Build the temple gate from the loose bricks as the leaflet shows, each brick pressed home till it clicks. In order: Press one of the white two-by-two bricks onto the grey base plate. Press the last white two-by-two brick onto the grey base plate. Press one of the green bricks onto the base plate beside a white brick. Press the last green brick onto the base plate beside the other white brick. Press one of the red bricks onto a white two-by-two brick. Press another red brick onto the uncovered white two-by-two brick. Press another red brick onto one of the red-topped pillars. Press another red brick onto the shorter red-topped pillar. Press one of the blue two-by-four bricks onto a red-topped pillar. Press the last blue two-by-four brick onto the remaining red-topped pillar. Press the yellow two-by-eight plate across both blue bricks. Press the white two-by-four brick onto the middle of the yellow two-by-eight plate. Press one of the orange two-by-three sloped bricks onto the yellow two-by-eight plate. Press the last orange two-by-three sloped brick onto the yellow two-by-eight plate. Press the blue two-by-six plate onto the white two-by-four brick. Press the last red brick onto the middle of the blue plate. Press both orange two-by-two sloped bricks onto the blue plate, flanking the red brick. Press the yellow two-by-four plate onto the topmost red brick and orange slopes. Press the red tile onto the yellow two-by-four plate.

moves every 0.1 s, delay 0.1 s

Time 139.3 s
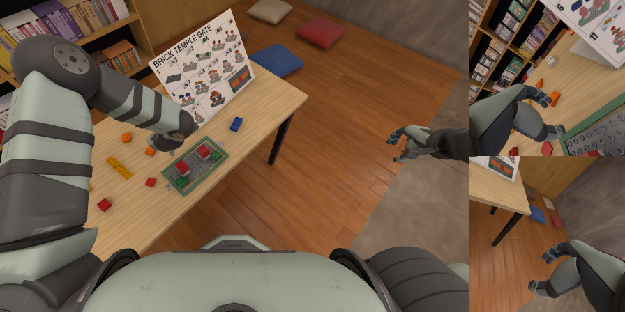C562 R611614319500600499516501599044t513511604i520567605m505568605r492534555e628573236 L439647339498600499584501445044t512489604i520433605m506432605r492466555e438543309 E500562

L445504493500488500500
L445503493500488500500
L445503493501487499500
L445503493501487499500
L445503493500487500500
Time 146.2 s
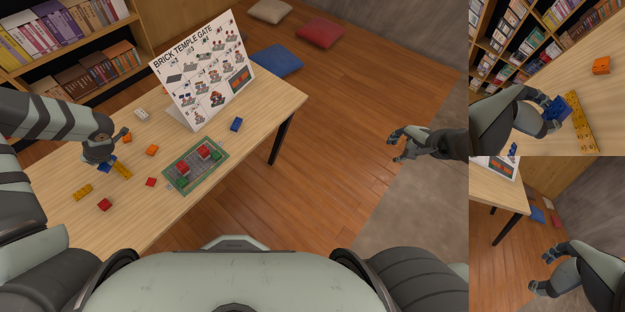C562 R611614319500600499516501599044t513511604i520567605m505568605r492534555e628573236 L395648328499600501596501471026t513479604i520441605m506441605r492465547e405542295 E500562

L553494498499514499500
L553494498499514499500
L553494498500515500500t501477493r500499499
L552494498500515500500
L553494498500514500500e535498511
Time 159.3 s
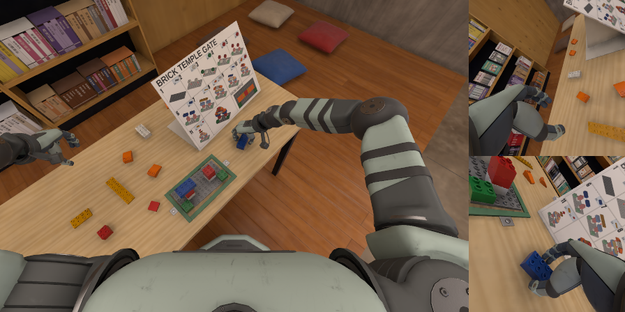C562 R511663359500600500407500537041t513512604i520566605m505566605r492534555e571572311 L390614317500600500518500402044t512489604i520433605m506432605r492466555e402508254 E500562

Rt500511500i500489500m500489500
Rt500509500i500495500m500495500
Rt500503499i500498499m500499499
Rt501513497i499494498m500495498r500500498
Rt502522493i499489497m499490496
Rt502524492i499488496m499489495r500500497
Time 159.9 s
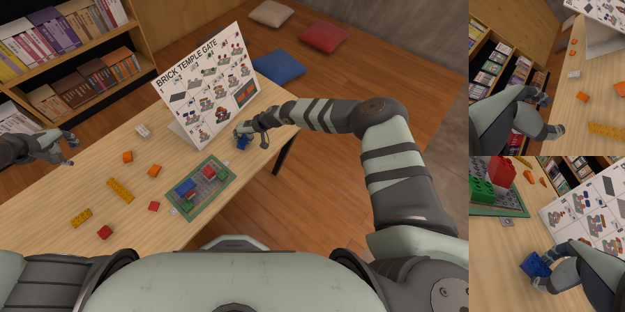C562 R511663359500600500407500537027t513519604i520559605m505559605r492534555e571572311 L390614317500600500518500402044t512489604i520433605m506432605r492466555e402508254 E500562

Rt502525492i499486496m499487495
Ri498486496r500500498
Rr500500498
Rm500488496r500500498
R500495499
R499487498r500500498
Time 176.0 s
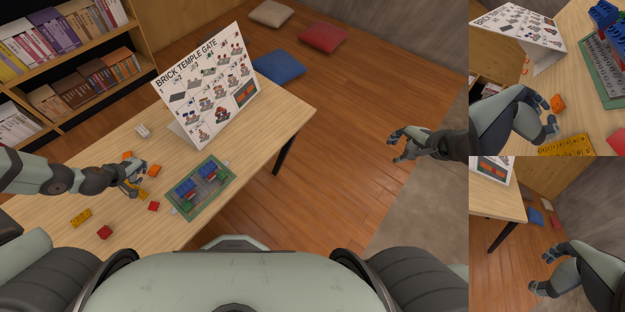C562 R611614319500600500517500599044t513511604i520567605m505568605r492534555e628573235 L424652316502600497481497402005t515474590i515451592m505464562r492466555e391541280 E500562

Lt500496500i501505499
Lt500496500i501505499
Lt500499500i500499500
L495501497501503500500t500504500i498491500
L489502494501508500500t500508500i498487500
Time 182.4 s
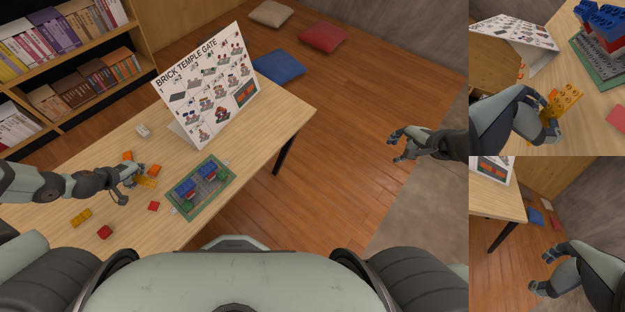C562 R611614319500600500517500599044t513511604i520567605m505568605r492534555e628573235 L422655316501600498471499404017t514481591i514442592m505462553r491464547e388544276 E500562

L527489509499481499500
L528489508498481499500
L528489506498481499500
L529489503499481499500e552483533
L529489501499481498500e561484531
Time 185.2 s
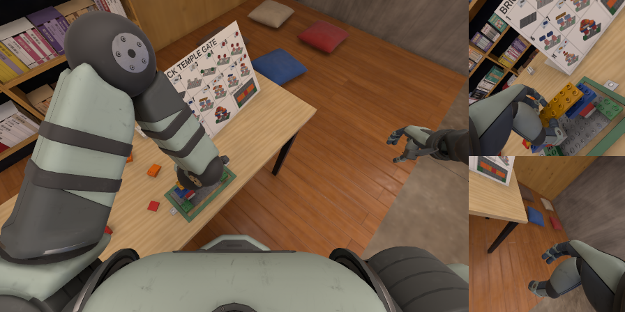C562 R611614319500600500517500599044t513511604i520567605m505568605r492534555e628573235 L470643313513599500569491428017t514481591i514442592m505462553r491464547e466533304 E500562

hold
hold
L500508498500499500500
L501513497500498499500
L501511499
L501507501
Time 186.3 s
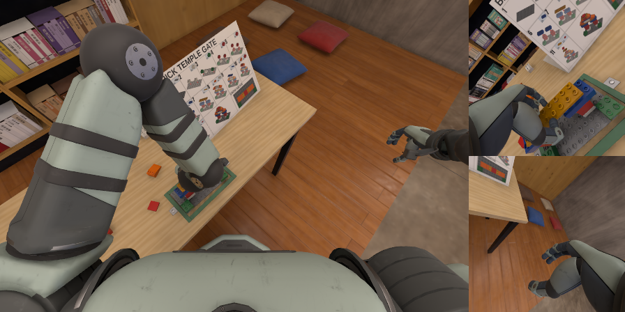C562 R611614319500600500517500599044t513511604i520567605m505568605r492534555e628573235 L470647313514599500570490430017t514481591i514442592m505462553r491464547e466537305 E500562

L504502498
L503502501
L500502503
L497502503
L496501500
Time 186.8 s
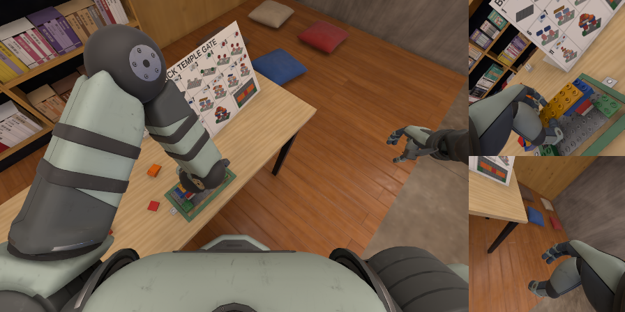C562 R611614319500600500517500599044t513511604i520567605m505568605r492534555e628573235 L471647313514599500570490430017t514481591i514442592m505462553r491464547e467537305 E500562

L496501498
L498502496
hold
L501503499
hold
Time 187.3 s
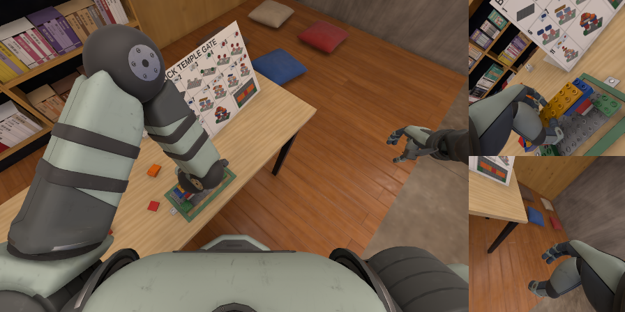C562 R611614319500600500517500599044t513511604i520567605m505568605r492534555e628573235 L470647313514599500570490430017t515481591i514442592m505462553r491464547e467537305 E500562

hold
L500503500
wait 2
L500502500t500498499i500505498
L500501500t500499500i500502500
Lt500501500i500499500
hold
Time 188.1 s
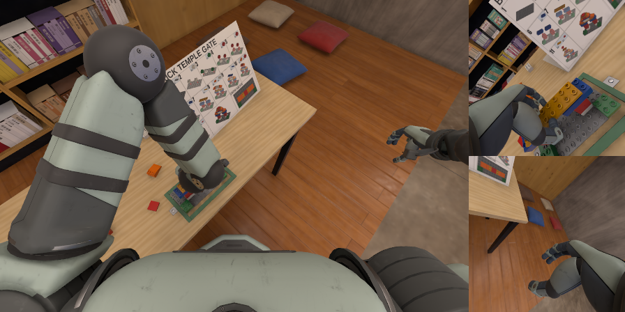C562 R611614319500600500517500599044t513511604i520567605m505568605r492534555e628573235 L470648313514599500570490430017t514481591i514442592m505462553r491464547e467537305 E500562

L500500499t500502500i500499500
L500499499i500499500
L500494498t500504500i500497500
L502491496500500501500t497506500i499493500m500501503r500501502
L506491493500500504500t498506500i499493500m500501506r501502505e506497497
L509494491500500507500t499503500m500501506r501502507e512505498
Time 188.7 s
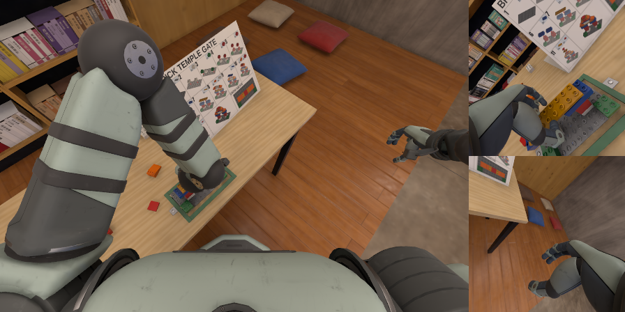C562 R611614319500600500517500599044t513511604i520567605m505568605r492534555e628573235 L471645312513599500570490430023t513486591i514437592m505463553r491464547e468535304 E500562

L511498490501500509500t501501500m500500505e522509496
L510502490501500509500m500500504r500500504e528509493
L506505493
L501508497m500500502
L499512499e501512504
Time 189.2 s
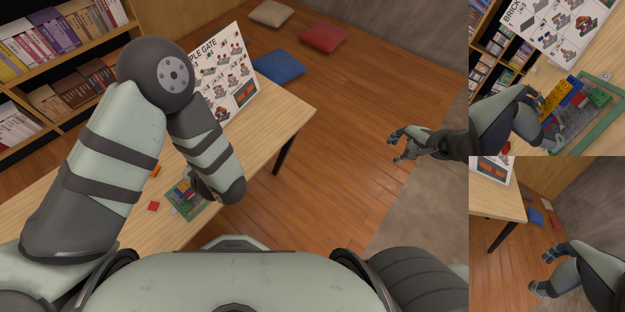C562 R611614319499600500517500599044t513511604i520567605m505568605r492534555e627573235 L475644308500600500571500430028t513489591i513433592m505464561r492466555e477539302 E500562

L499514499500500500500e500516506
L500514498e499517506
L501516498e498517506
L502516497e498515505
L502515497i499498505
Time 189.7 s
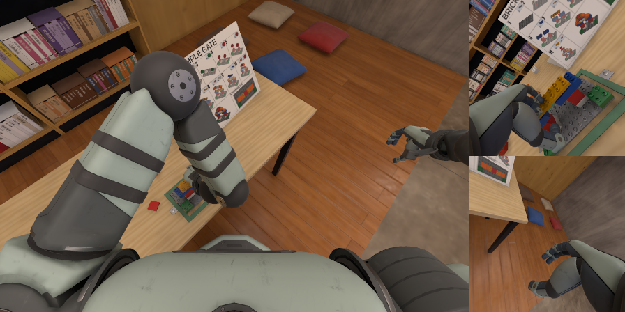C561 R611614319500600500517500599044t513511604i520567605m505568605r492534555e628573236 L475648309498600503571503430028t513489591i514433587m505464562r492466555e478545305 E500562

L502514497497500498500i499498506
L502512497i499498507
L503503497i499497508
L502494497i498497508
L501492498i499497507
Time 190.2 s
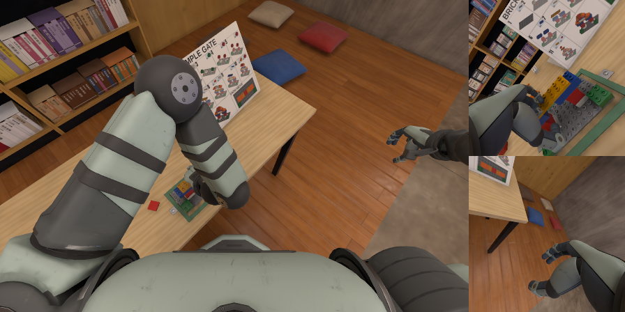C561 R611614319499600500517500599044t513511604i520567605m505568605r492534555e628573235 L475648308498600503571503430028t513489591i513432590m505464562r492466555e478545304 E500562

L500493499i499498503
Li500502498
L499499499i501503496
Li501502496
hold
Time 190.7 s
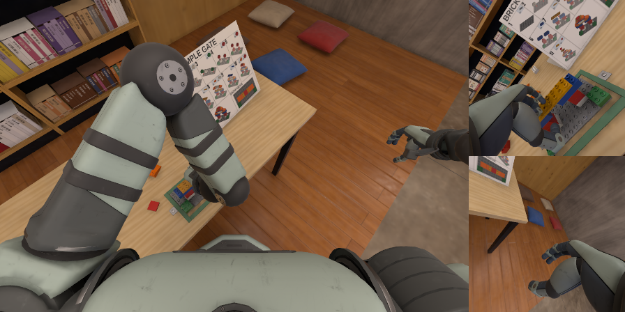C562 R611614319500600500517500599044t513511604i520567605m505568605r492534555e628573235 L476645307500600500571500430029t513489591i513432594m505464562r492466555e476542304 E500562

L498499499
L496491502
L492484506500501500500
L481487516500505500500
L471494524500511500500
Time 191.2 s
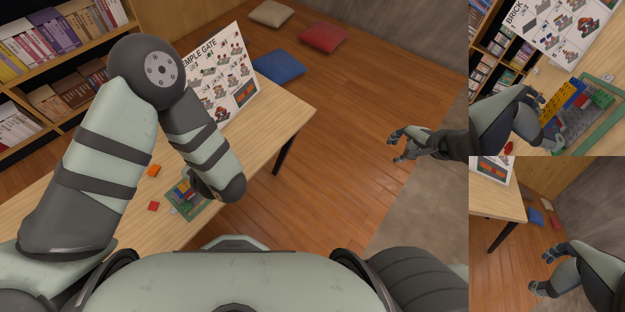C562 R611614319499600500517500599044t513511604i520567605m505568605r492534555e628573235 L474641309500600500571500430028t513489591i513432591m505464562r492466555e473537303 E500562

L468501526500515500500
L471505524500518500500
L473506523500520499500
L473506523500520499500e438501500
L472506523500520500500e431502494
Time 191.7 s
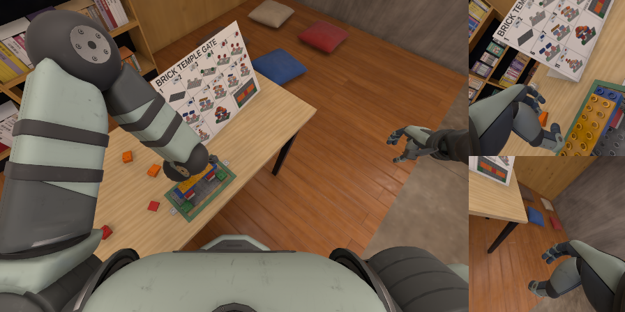C562 R611614319500600500517500599044t513511604i520567605m505568605r492534555e628573235 L461640321500600500552500414028t513489591i513432591m505464562r492466555e450534306 E500562

L473507522500520500500
L473507522500520500500
L473506523500520500500
L473506523500520500500
L474506523500520500500
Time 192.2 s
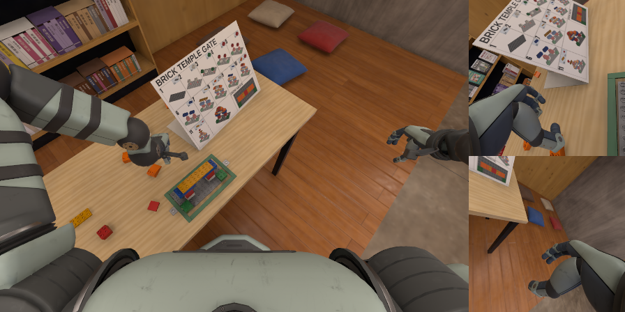C562 R611614319500600500517500599044t513511604i520567605m505568605r492534555e628573235 L445643335500600500515500401028t513489591i513432591m505464562r492466555e415536299 E500562

L474506523500520500500
L474506524500520499500
L474506524500521499500
L474506523500521500500
L474506523500520500500
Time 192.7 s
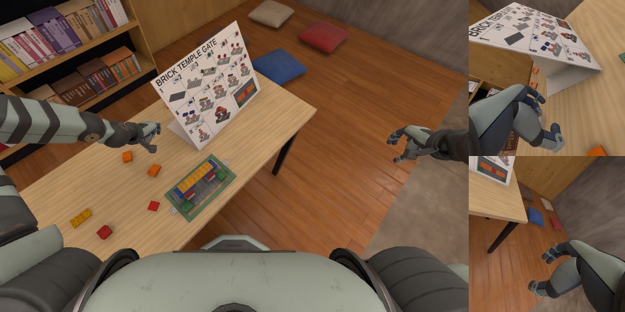C562 R611614319500600500517500599044t513511604i520567605m505568605r492534555e628573235 L431646349500600499478500402028t513489591i513432591m505464562r492466555e400541290 E500562

L473506523501519500500
L473506523501519500500
L473507524500519500500
L473507525500518500500
L473508525500516500500
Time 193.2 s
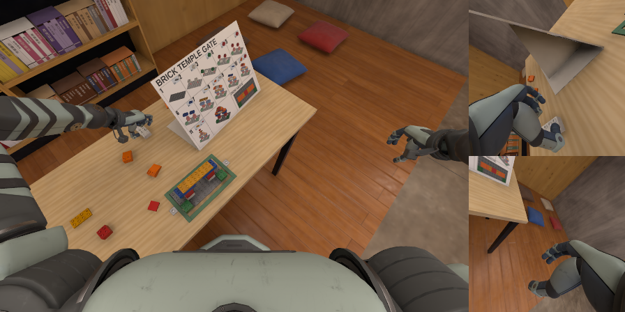C562 R611614319500600500517500599044t513511604i520567605m505568605r492534555e628573235 L417649362500600500444500417028t513489591i513432591m505464562r492466555e400551294 E500562

L477510520500510500500
L484511513500504500500
L492507506501501500500
hold
hold
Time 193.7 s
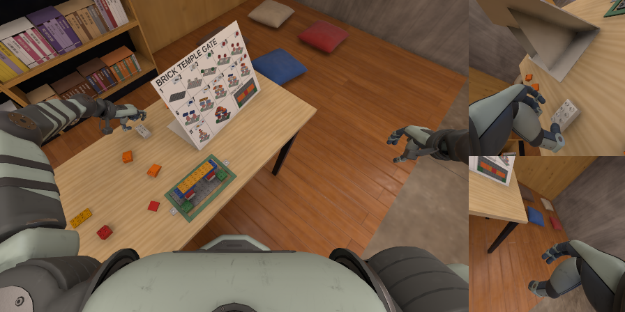C562 R611614319500600500517500599044t513511604i520567605m505568605r492534555e628573235 L407654371500600499431500427028t513489591i513432591m505464562r492466555e403567298 E500562

hold
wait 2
Lt501501503i500498504m500500504
Lt501507510i501491511m499498518
Lt501514512i503483512m499481535
Lt498519509i505483508m500453538
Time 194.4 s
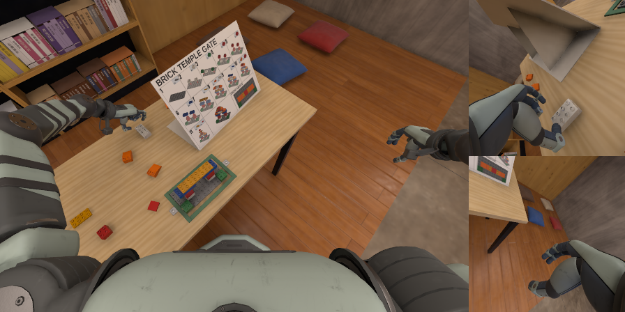C562 R611614319500600500517500599044t513511604i520567605m505568605r492534555e628573235 L407654371500600500432500427032t514491594i513429597m505464568r492466555e403567298 E500562

Lt499515504i505492504m501454525
Lt500508501i504499501
Lt500503500i503499500m501484500
Lm500492499
hold
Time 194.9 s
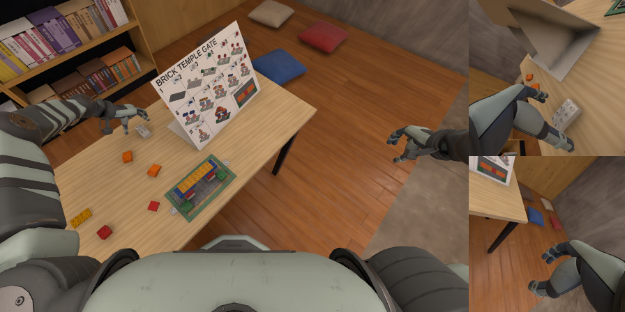C562 R611614319500600500517500599044t513511604i520567605m505568605r492534555e628573235 L407654371500600500432500427081t513510603i519415606m505415606r492466555e403567298 E500562

Lt500497501i500501500m500501499
L501504500t500493502i500506501m500506500
L502508500500499500500t500490501i500509501m500509500
L502509500t500489500i500510500m500510500
L501509500500499500500t500490500i500511500m500511500
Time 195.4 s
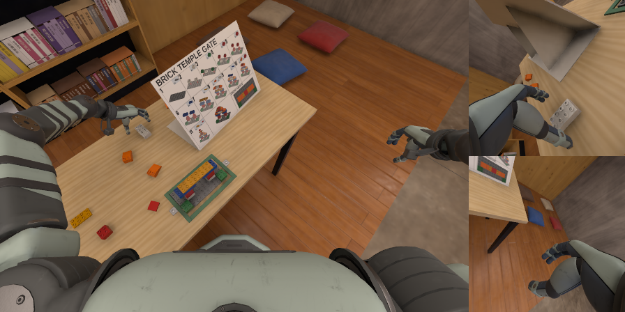C562 R611614319500600500517500599044t513511604i520567605m505568605r492534555e628573235 L407655371500600500432500427078t513506605i520416605m505415605r492466555e404569298 E500562

L501509500500499500500t500490500i500510500m500511500
L501509500t500497500i500501500m500502500
L500510500t500487500i500504500m500505500r500500499
L500510499t500499500i500502500m500502500r500500501
L500510499t500497500i500504500m500505500
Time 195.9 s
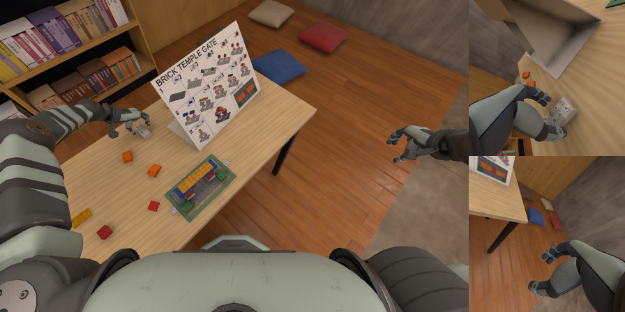C562 R611614319500600500517500599044t513511604i520567605m505568605r492534555e628573235 L408660371500600500433500426051t513492605i520428606m505427605r492466555e405573298 E500562

L500508499t500495499i500503500m500504500r500500501
L500505499t501483497i499508499m500508498r500500498
Lt500499500i500502500m500501500r500500499
L500501500t500506500i500499500r500500501
Lr500500501
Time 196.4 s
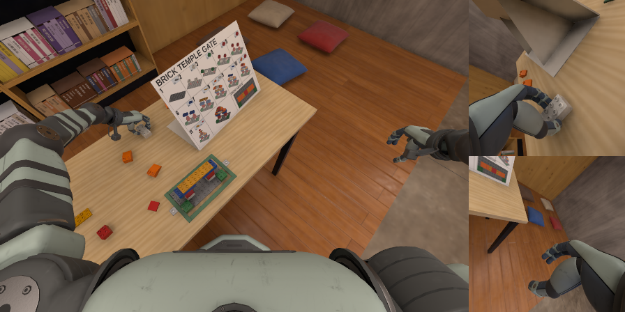C562 R611614319500600500517500599044t513511604i520567605m505568605r492534555e628573235 L408663371500600500433500426031t513479604i519436605m505436604r492466554e406577298 E500562

hold
Lm500499500
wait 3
Lt500498500i500502500m500502500
Lt500494500i500505500m500505500
Lt500491500i500509500m500508500
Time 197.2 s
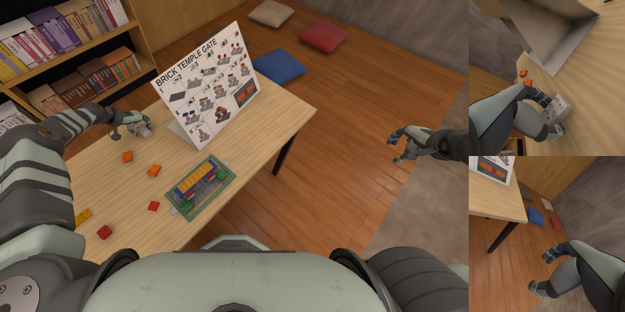C562 R611614319500600500517500599044t513511604i520567605m505568605r492534555e628573235 L408663371500600500433500426043t513489604i520433605m505433605r492466556e406577298 E500562

Lt500489500i500511500m500510500
Li500506500m500508500
Lt500495499i500503499m500502499r500500499
Lt501485496i499506498m500505497r500500497
Lt502476492i498511497m500509496
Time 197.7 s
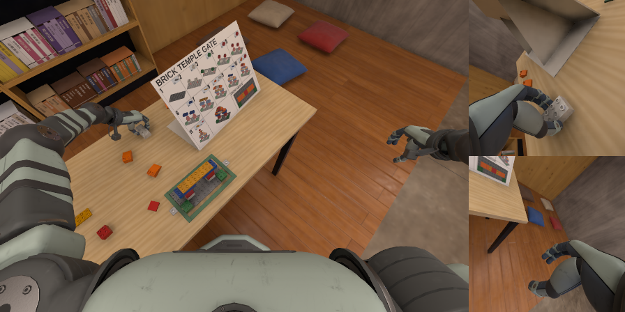C562 R611614319500600500517500599044t513511604i520567605m505568605r492534555e628573235 L408663372500600500433500426028t513482605i520441606m505441606r492466555e406577298 E500562

Li498511497m500510496
Lt502476492i499514496m499513496r500500498
Lr500500498
Lr500500498
Lr500500498
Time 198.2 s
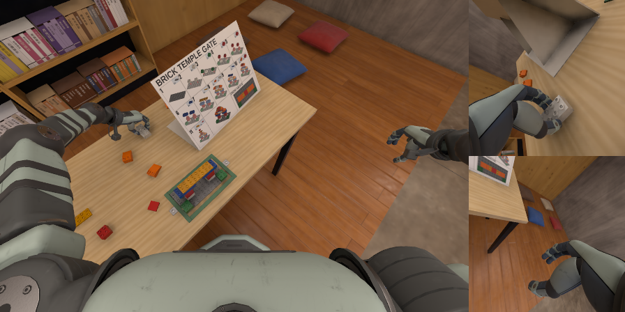C562 R611614319500600500517500599044t513511604i520567605m505568605r492534555e628573235 L408663371500600500433500426026t513480604i520441605m505441605r492466552e406577298 E500562

hold
Lt503476492r500500498
hold
L500500499
Lr500499499
hold
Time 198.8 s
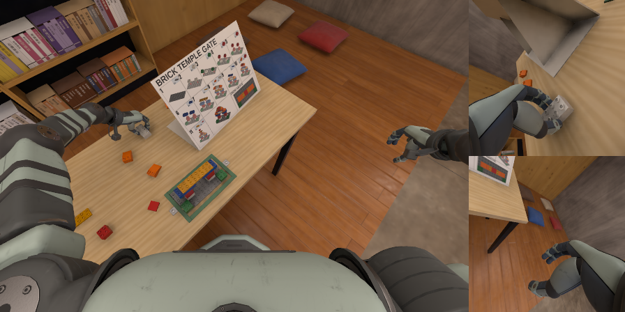C562 R611614319500600500517500599044t513511604i520567605m505568605r492534555e628573235 L408663371500600500433500426026t513480604i520442605m505441605r492466549e406577298 E500562

hold
L502490498
L505481495500499500500r500499499
L513477488500495500500
L520478480500491500500
L523482476500486500500e495452492
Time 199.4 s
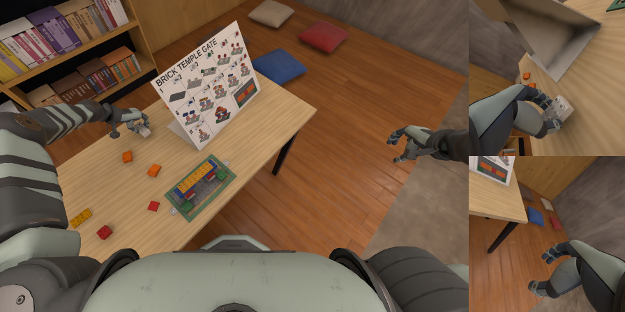C562 R611614319500600500517500599044t513511604i520567605m505568605r492534555e628573235 L411657369500600500435500424026t513480604i520442605m505441605r492464547e404565298 E500562

L524488475500483500500
L525492475499481500500
L525493475499481500500
L526492476500481500500
L525492476500481500500
